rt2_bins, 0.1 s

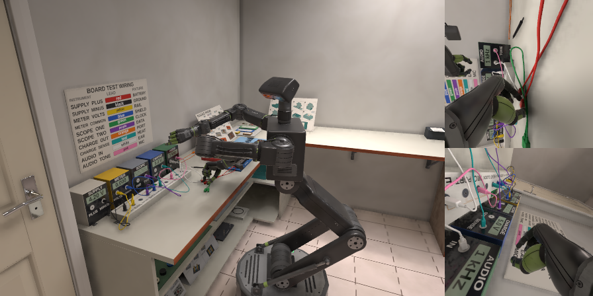R 647 -102 193, 94 -2 -34, 7 99 12, 10, tips 15 29 124, 15 65 125, 6 44 75, -10 40 66, -22 39 60. L 417 -9 15, 47 52 -72, -80 60 -9, 8, tips 15 -31 124, 15 -63 126, 6 -43 75, -10 -40 67, -22 -39 60. Base. Camera 90 1328 665, 16 -93 -32, -99 -16 -2

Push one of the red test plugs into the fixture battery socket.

0 128 128 128 128 128 128 229 128 128 128 128 128 128 128 128 128 128 128 128 128 128 128 128 128 128 128 128 128 250 128 126 128 129 130 128 128 128 128 128 128 128 128 128 128 128 128 128
